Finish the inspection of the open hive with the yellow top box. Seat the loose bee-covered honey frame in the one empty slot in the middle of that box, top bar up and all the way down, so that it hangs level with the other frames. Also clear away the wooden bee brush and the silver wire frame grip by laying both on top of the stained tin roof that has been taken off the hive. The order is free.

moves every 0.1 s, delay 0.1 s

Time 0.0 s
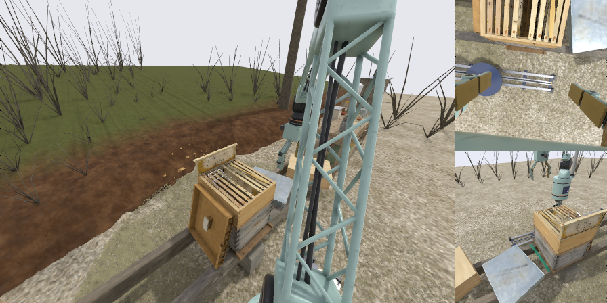C529 R589623433500600500577500564176e558467345

hold
R494503503
R486507507
R476512513
R467516517
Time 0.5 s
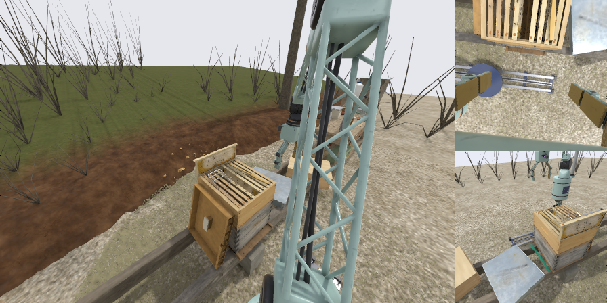C529 R584626436500600500577500564176e555468348

R461519520
R458520522
R458520523
R458520522
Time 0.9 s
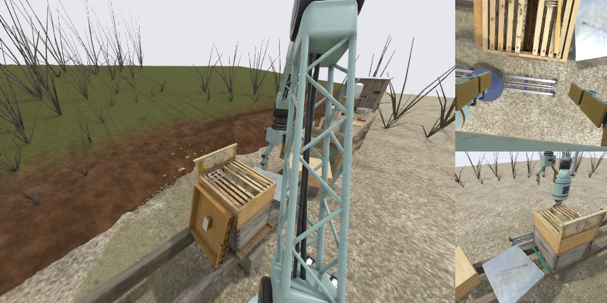C529 R566634446501600499577500564176e548474358

R458520522
R458520522
R458521523
R458521523501499501497
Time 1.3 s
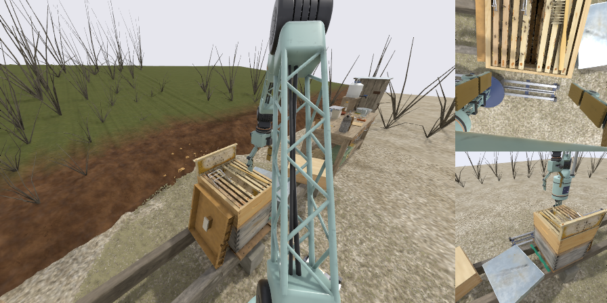C529 R545645457501600499577500564176e539480369

R458520523
R457520523
R458521522
R458520522
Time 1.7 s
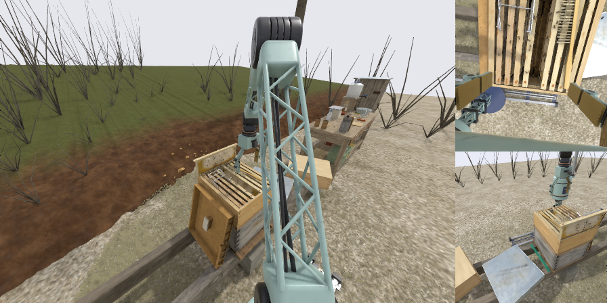C529 R527654466502600498576500565173e529489379

R458520523
R458520523
R458521523
R458521523502500502497
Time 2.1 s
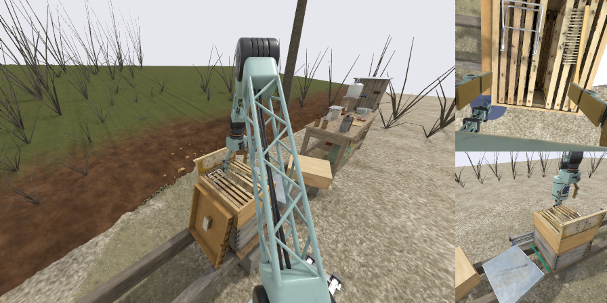C529 R511661475502600498576500565173e518499388

R458521523
R459520523
R460519522502499501500
R462518521
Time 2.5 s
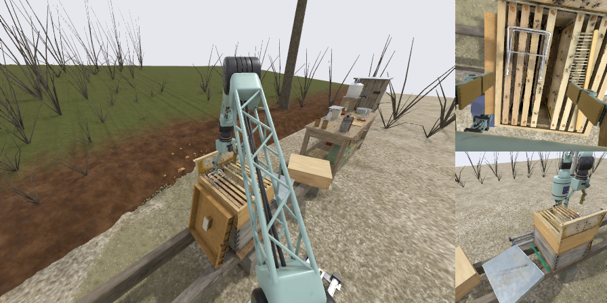C529 R493670485501600498576500565170e507511396

R469515517
R479511512
R489505507
hold
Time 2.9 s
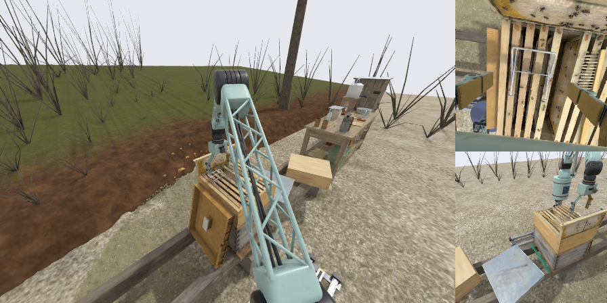C529 R482675490501600499576500565170e501518400

R500500501
hold
R500500500500500501495
R500505500
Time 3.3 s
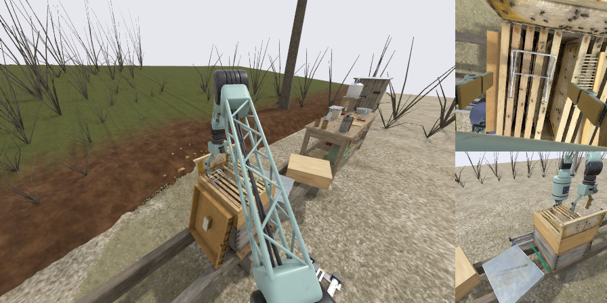C529 R482675491500600500576500565168e502517400

R501513500500500500485
R500525500
R500532500500500500496
R500532500
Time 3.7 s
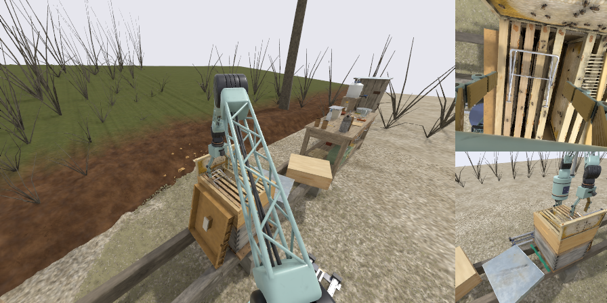C529 R482685491500600499576500565153e501523404

R500526500
R500519500
R500515500
R500511499501500500500
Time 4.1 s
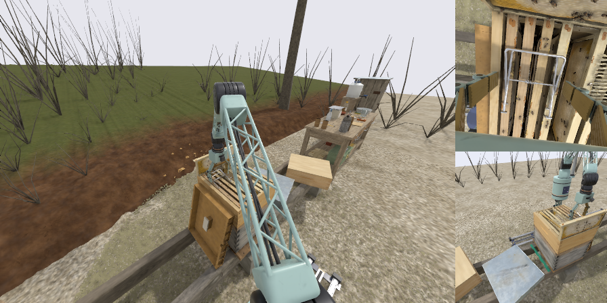C529 R482695490500600499576500565153e500529407

hold
hold
R500499501500500500470
hold
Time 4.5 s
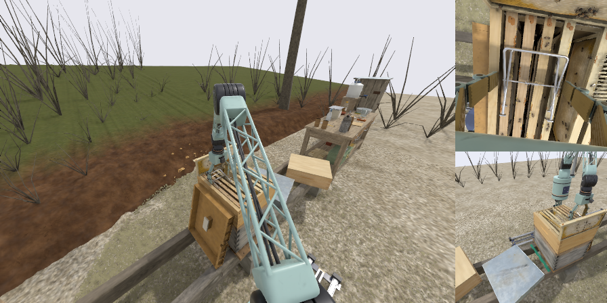C529 R482695491500600500576500565153e500529407

hold
hold
hold
hold
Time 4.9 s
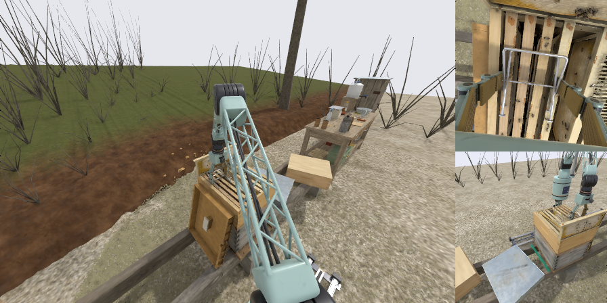C529 R482695491500600500576500565130e500529407

hold
hold
R500490500
R500479500
R500467499
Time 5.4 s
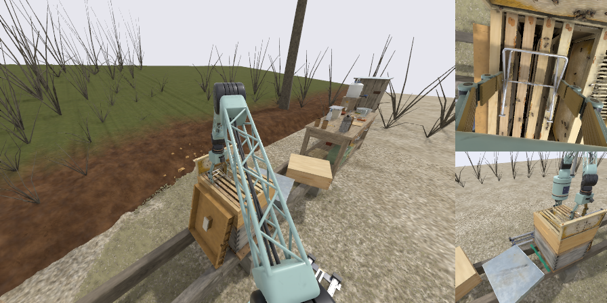C529 R482691490500600500576500565130e500526406

R500464500
R500469500
R500480500
R500491501
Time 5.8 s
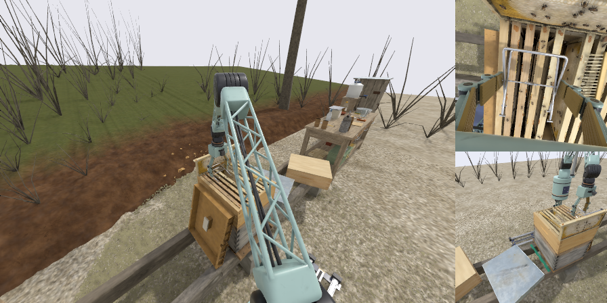C529 R482678490500600500576500565130e501519401

hold
hold
hold
hold
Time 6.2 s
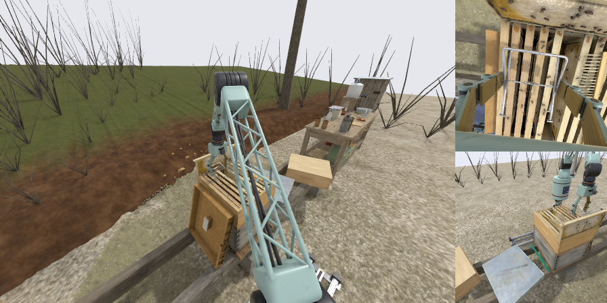C529 R482678491500600500576500565130e501519401

B500497500
B500491500
B500485500
B500478500
B501472500
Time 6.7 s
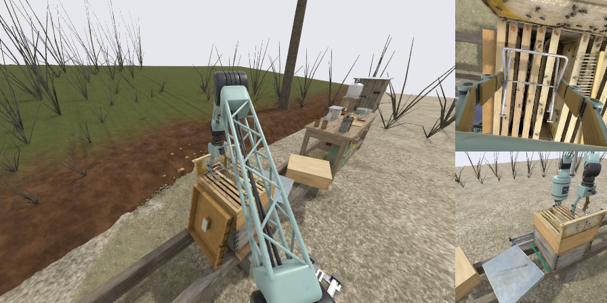C529 R482678490500600500576500565130e503519402

B501467500
B500462500
B500456501
B500451501
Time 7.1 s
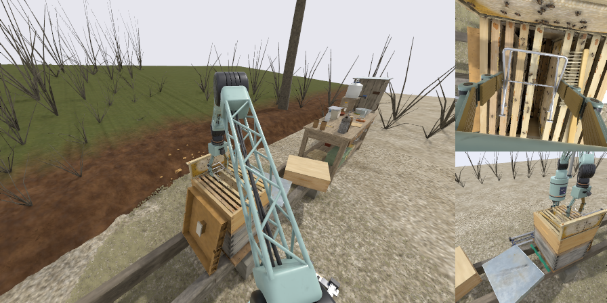C529 R482678491500600500576500565130e501519401

B501447501
B501444500
B500440500
B500437500
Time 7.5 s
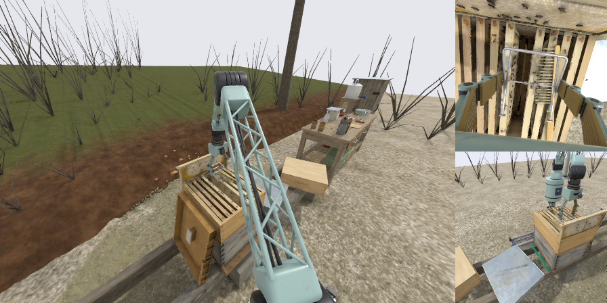C529 R482678490500600500576500565130e504519403

B501435501
B501433501
B500432500
B500431500
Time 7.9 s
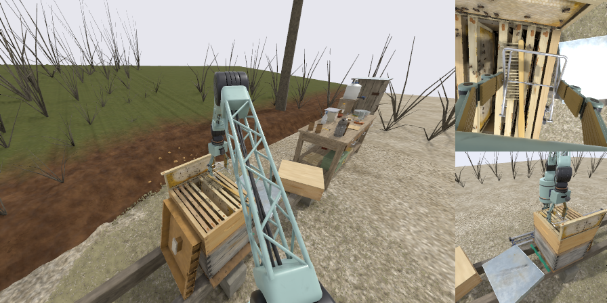C529 R482678491500600500576500565130e501519401

B501432501
B501432501
B500433500
B500435500
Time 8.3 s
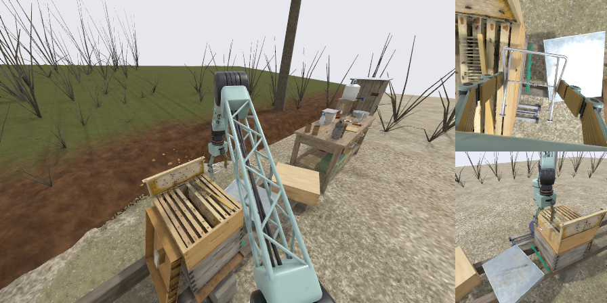C529 R482678490500600500576500565130e501519401

B501437501
B501439501
B500443500
B500447500
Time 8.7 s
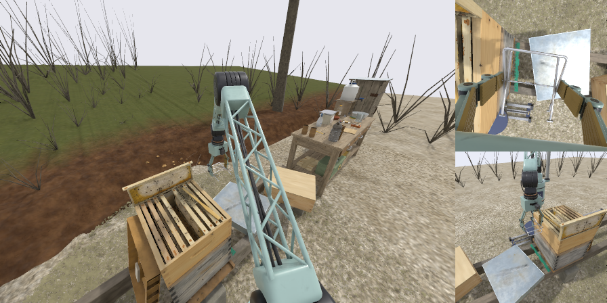C529 R482678490500600499576500565130e501519401

B500451500
B500455501
B500460501
B500466500
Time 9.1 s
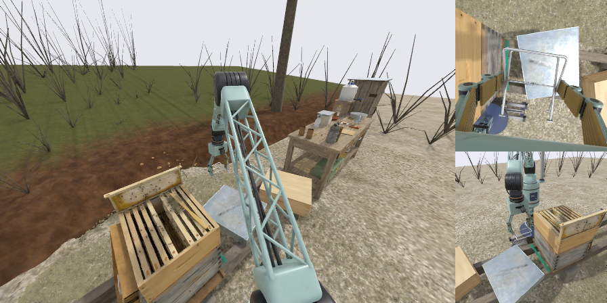C529 R482678490500600500576500565130e503519402

B500472500
R499499500501500500500 B500478500
B500484500
B500490500
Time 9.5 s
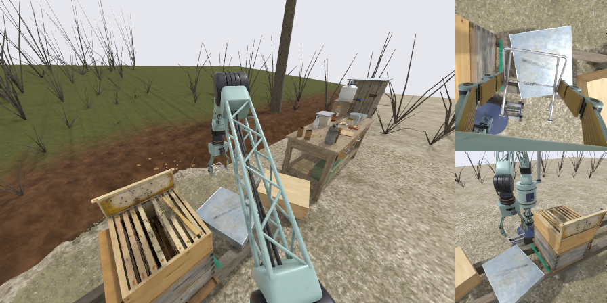C529 R482678491500600500576500565130e501519401

hold
hold
hold
R502510499500499500500
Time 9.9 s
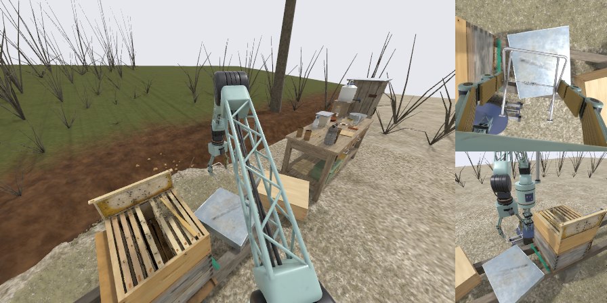C529 R482678491500600500576500565130e501518401

R503522497500498500500
R504536496500498500500
R506543495500497500500
R507548494501496500500
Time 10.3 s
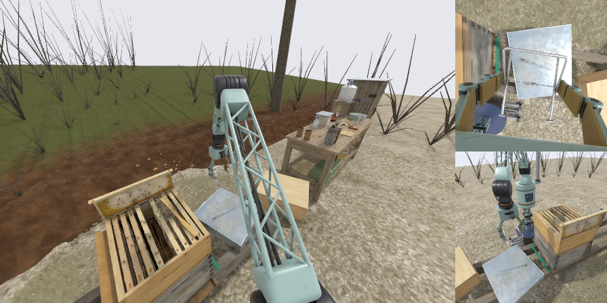C529 R484689489500600499574500567130e501526406

R507550494501496501500
R506550493501496500500
R506551494501496500500
R506551494501496500500
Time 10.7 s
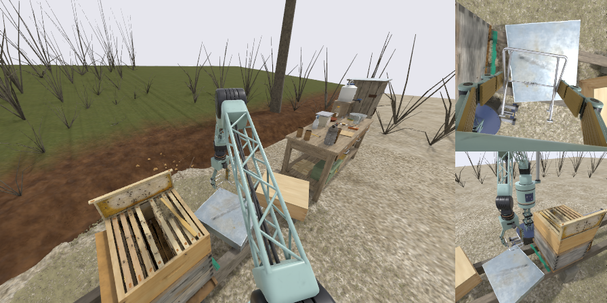C529 R487714486500600499569500573130e501539412

R507550494501496500500
R507550493501496500500
R506550493501496500500
R506550494501496500500
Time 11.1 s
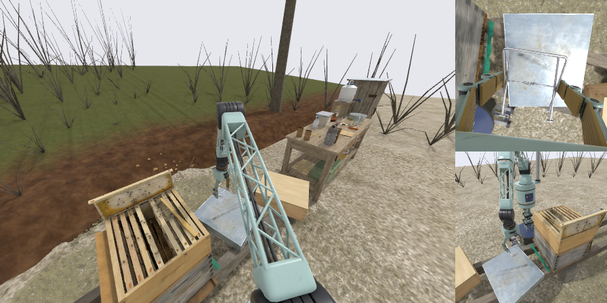C529 R490737483500600499564500577130e502555419

R507550494501496500500
R507550494501497500500
R507550494501497501500
R507551494501496500500
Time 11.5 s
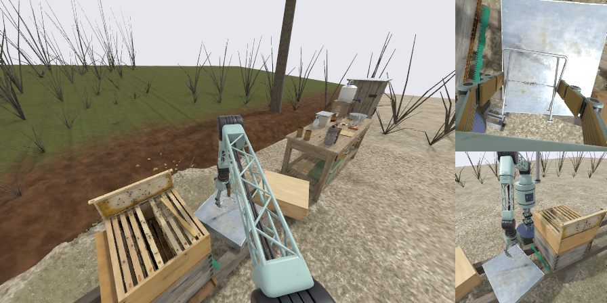C529 R493759481500600499560501580130e503572424

R507551493501496500500
R505551495502497500500
R504550496502498500500
R502548498
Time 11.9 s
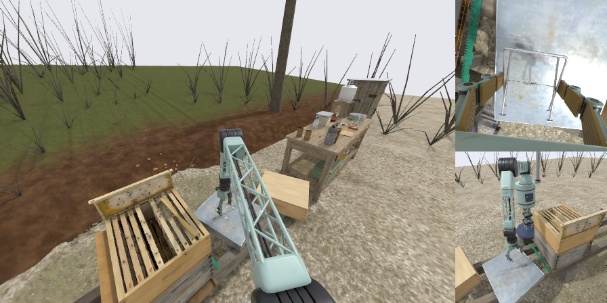C529 R495782478500600499556501583130e503592427

R501545499
R500536499
R500525500
R500516501
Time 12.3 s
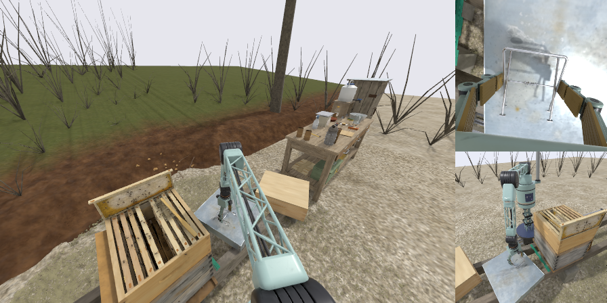C529 R495798478501600500556500583130e503607428

R500513500
R500507500
hold
hold
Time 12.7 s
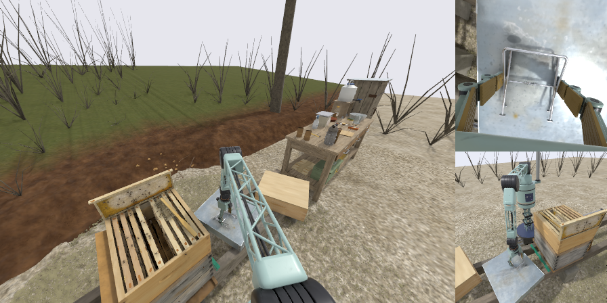C529 R495802478500600500556499583130e503610428

hold
R500500500500499501522
hold
R500500500500500500500
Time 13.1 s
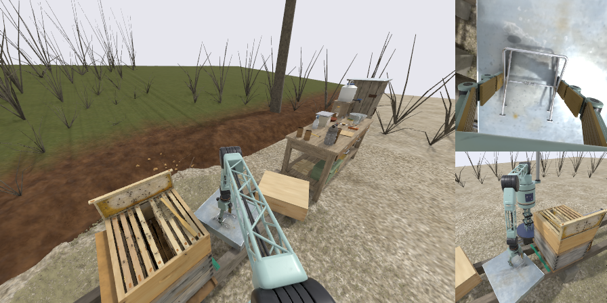C529 R495802478500600500555500583137e504610428

hold
hold
hold
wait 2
R500489500
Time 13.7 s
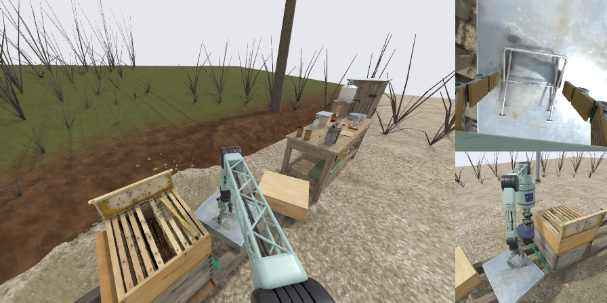C529 R495802478500600500555500583153e503610428

R500476500
R499461500
R498454499499499500497
R493448498499497500500
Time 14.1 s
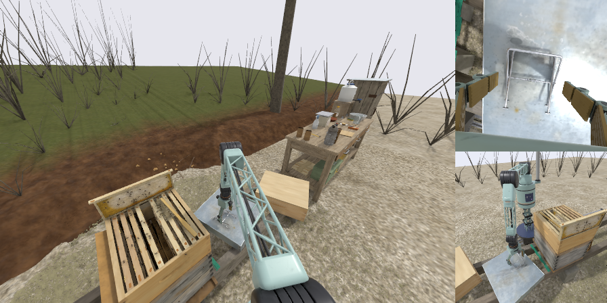C529 R495790478500600502555499583153e503595428

R489447497498495500493
R485449496498494499500
R483450495498493499496
R481450494498492500500
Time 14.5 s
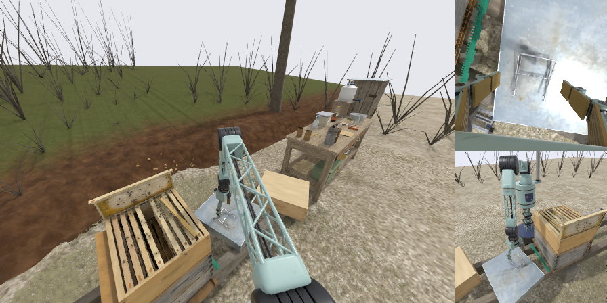C529 R489764476500600502547498588142e499574424

R481449493498492500496
R481449493498492500500
R481449494498492500496
R481450494498492500500
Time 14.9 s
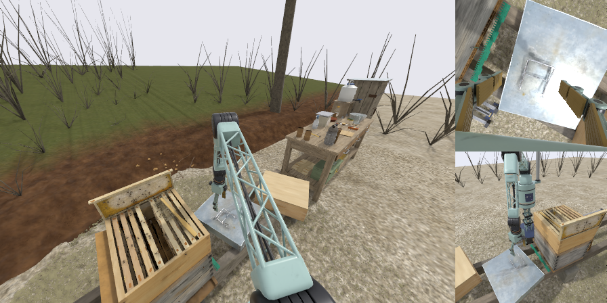C529 R482745474500600502538498593135e494554417

R481450494498492500496
R481450494498492500500
R480450494498492500496
R481450494498492500500
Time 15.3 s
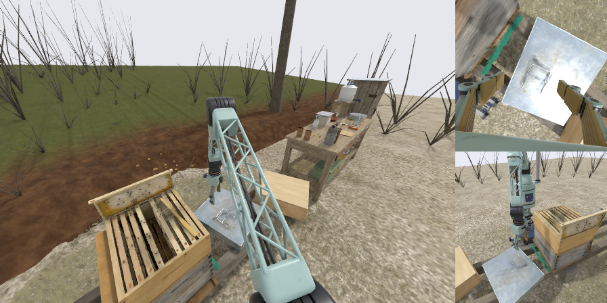C529 R473723471500600502526499597127e490536409

R481449494498492500496
R481449494499492500500
R480450494499492500496
R481450494498492500500
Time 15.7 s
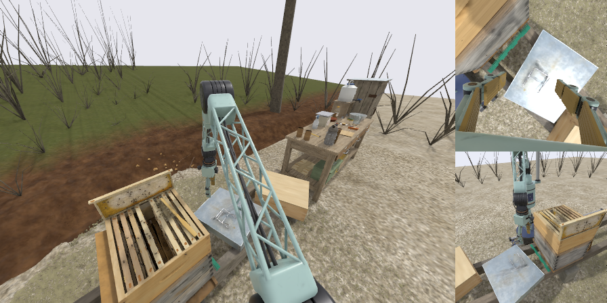C529 R465701468500600502514498599119e487520398

R480450494498492500496
R479451494499492500500
R477451493499491500496
R475453491498491500500
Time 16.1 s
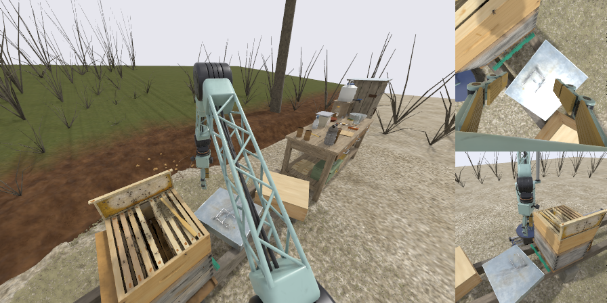C529 R455677465500600501500499600110e484507388

R473455491498491499496
R470456491499491500500
R467458490499491500495
R465461488499491500500
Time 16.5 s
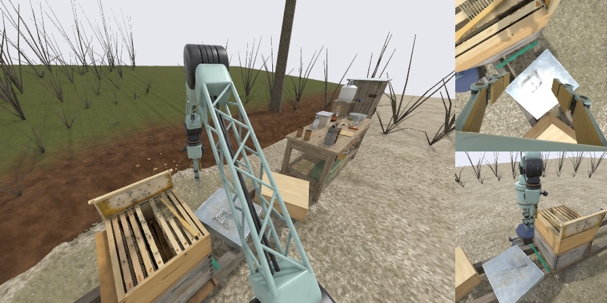C529 R444660462500600501488499599103e480498377

R462465488499491500495
R459468487499490500500
R457471486499490500496
R455475485499490501500
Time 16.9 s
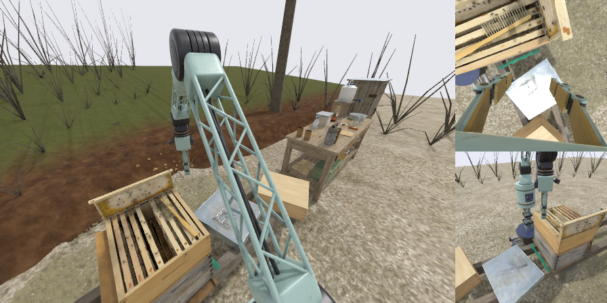C529 R427644456501600501474499596093e473493369

R453478485499491501495
R452482485499491501500
R450485484499491501496
R450488484500491501500
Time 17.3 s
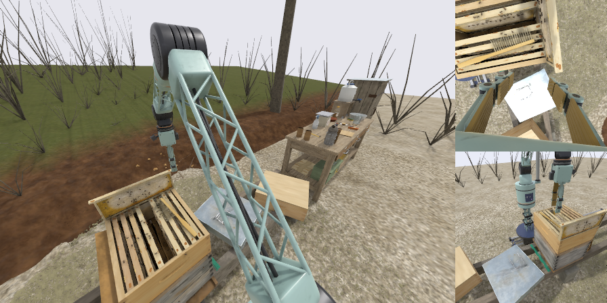C529 R404634448501600500459500591083e463494363

R449492483500491501496
R449496483500491501500
R449498484500492501496
R450499483500492501500
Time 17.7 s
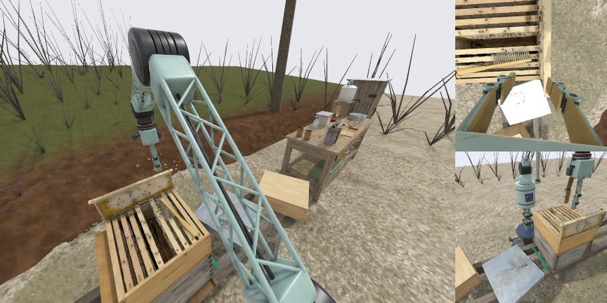C529 R385632442501600500448500586076e451499359

R450500483500492501497
R451501484500493501500
R456501485499493502500
R467501489499495502500
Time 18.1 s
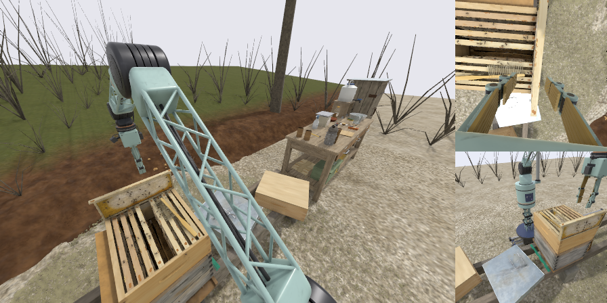C529 R363631435502600500439501579072e439506357

R479501493500497502500
R490500497
hold
R500499500500500501500
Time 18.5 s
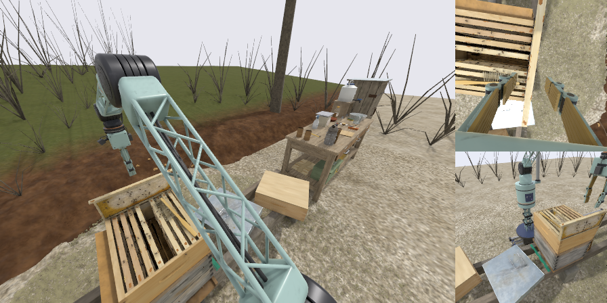C529 R355631432500600500436500576072e436508356

R500500500
R500502500500500500493
R500509501
R500519500500500500483
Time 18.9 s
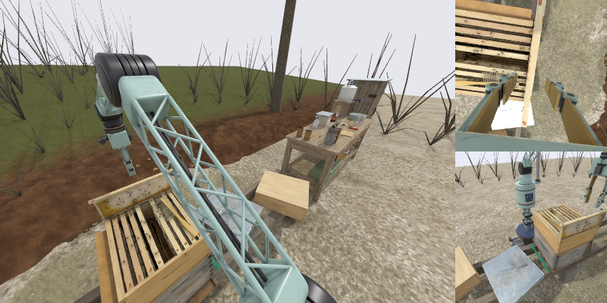C529 R355632432500600500435500576066e436509356

R499531500
R500539500500500500490
R500540500
R500537500500500501500
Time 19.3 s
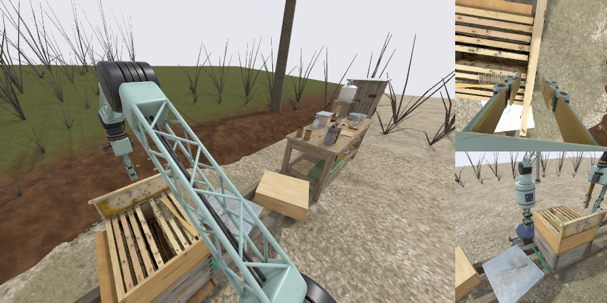C529 R355648432501600500435501576046e433515359

R500532499
R500528500
R500521501
R501516500
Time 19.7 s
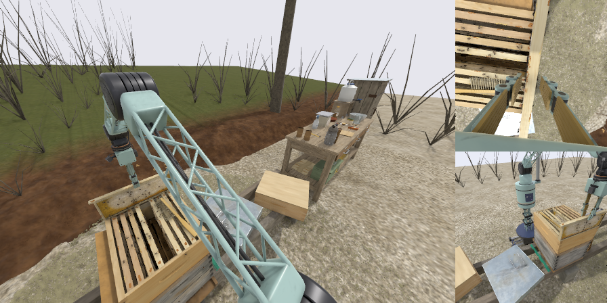C529 R355660433500600499435501576046e430520362

R500509500
hold
hold
R500500500500500500460
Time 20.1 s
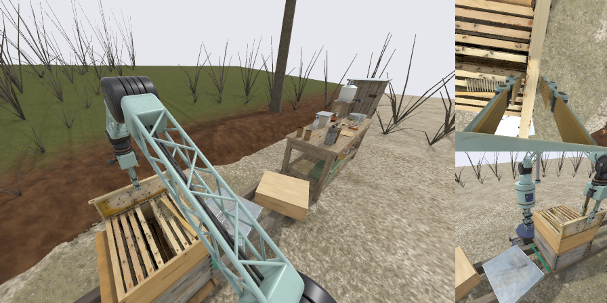C529 R355663433500600500435500576046e430521362

R500501500500500500460
R500500500500500500460
R500499500500500500460
R500500500500500500470
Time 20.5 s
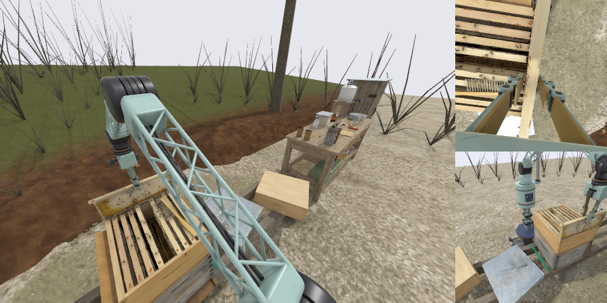C529 R355663433500600500435500576025e430521362

hold
hold
hold
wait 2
R503499497503500502500
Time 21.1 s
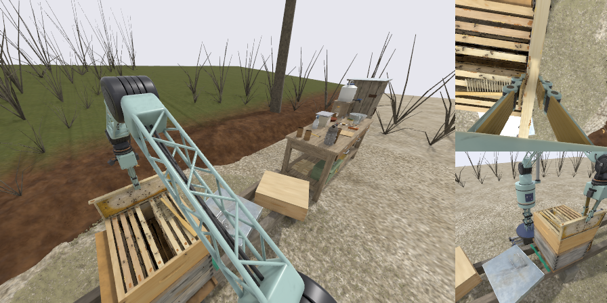C529 R355663432500600500436500576025e430521362

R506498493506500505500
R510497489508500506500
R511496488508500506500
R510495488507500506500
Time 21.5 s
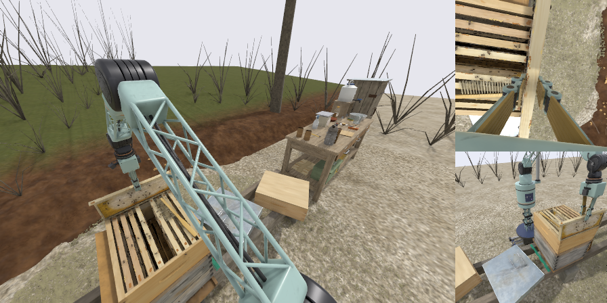C529 R359663428488598514437482575025e436507355

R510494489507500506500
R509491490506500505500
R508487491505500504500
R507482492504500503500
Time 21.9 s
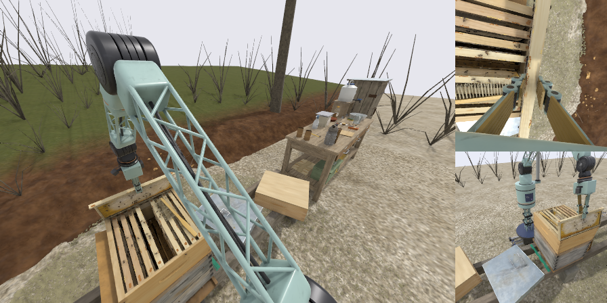C529 R362659424479595524439468572027e441497348

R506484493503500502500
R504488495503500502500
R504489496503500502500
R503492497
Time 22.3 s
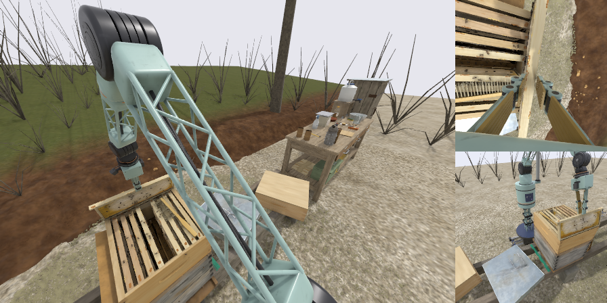C529 R364654422476593529440462571027e445491343

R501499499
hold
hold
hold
